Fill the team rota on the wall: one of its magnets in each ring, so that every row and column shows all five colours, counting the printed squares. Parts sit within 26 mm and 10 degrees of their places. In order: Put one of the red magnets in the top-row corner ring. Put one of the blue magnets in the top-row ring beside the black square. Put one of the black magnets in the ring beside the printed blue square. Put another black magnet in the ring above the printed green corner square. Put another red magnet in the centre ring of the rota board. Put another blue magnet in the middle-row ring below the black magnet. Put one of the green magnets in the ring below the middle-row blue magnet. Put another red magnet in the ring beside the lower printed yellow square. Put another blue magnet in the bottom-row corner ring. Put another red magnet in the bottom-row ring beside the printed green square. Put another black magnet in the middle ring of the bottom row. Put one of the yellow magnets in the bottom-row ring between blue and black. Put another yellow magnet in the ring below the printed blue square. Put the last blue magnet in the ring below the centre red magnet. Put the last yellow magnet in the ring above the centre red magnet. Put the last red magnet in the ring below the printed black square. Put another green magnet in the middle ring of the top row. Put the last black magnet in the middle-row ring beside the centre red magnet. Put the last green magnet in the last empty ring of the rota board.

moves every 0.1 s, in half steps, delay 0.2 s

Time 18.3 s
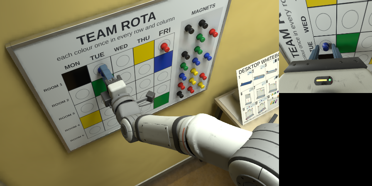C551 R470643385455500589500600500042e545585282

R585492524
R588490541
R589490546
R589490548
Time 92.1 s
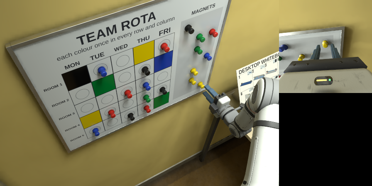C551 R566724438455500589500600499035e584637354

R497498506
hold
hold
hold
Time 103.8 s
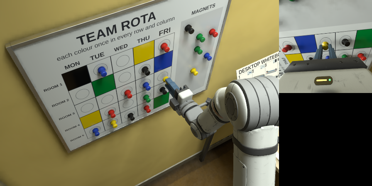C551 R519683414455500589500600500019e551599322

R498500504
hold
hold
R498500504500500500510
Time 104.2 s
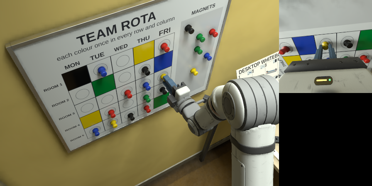C551 R518683416455500589500600500020e551600323

R497500506500500500514
R497500508
R495500510500500500522
hold
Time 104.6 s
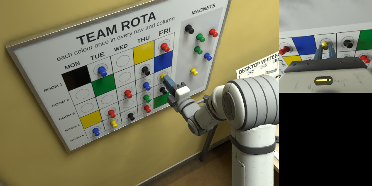C551 R518683417455500589500600500034e551600323

R499500501
hold
hold
hold
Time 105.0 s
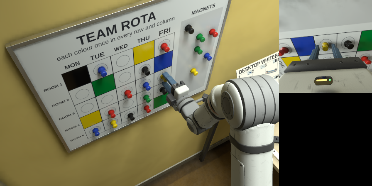C551 R517683418455500589500600500042e550600324

hold
R515498478
R534498460
R559496470
R577494497500500500493
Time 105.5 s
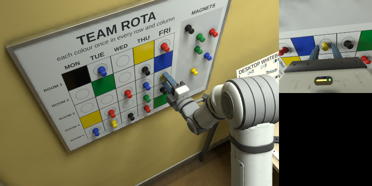C551 R519683415455500589500600500042e552599322

R584494526
R586492540
R587490547
R589490548
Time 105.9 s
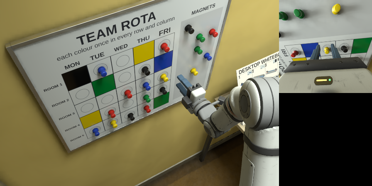C551 R536682416455500589500600500035e562599322

R589492548
R586492546
R578492542
R567492536
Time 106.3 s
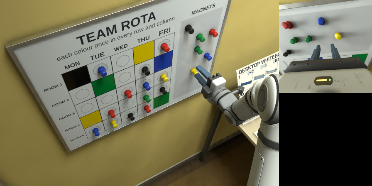C551 R556680426455500589500600500035e573602325

R543496528
R519498523
R505498514
hold
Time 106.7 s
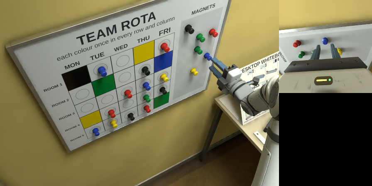C551 R568679434455500589500600500035e578605328

hold
hold
R500500500
R496500507
R486498524
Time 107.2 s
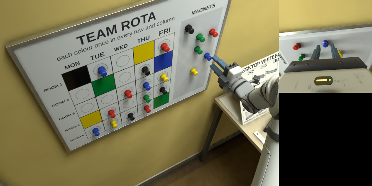C551 R568678435455500589500600500035e578605328

R482496528
R488498519
R496498507500500500465
R500498503
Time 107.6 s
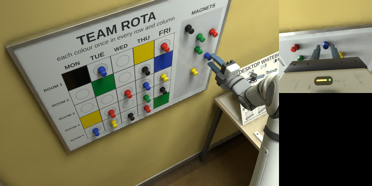C551 R565678439455500589500600500035e576606330

R500500503
R499500501
hold
hold
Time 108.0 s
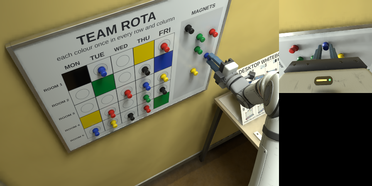C551 R565678440455500589500600500019e576606330

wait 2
R503498494
R509498481
R514498462
R516500450
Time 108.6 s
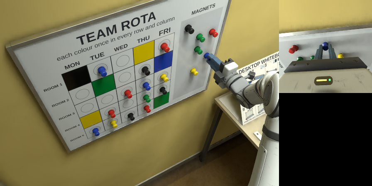C551 R566678439455500589500600500019e576606330

R511504459
R506502480
hold
hold
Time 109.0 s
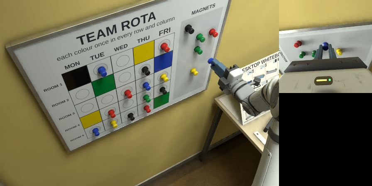C551 R568678430455500590500600500019e578603326

R476506489500500500509
R454512477
R432518465
R417524457
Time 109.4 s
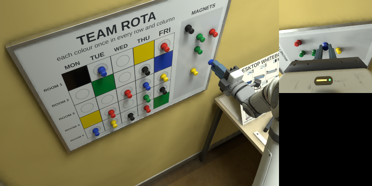C551 R565680429455500590500600500019e575603326

R411526454
R408526454500500500509
R408528454
R410528453
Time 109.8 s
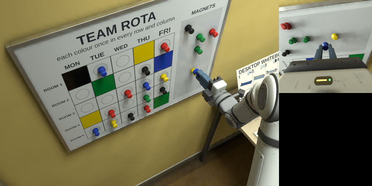C551 R547685420456500590500600500019e566602326

R411528454
R410526456
R410526456
R410526453
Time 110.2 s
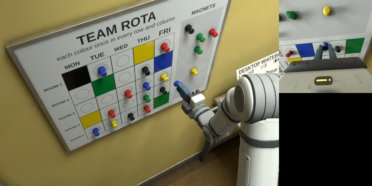C551 R527691410456500590500600500020e553603328

R411526454
R411526454
R412526456
R414526460
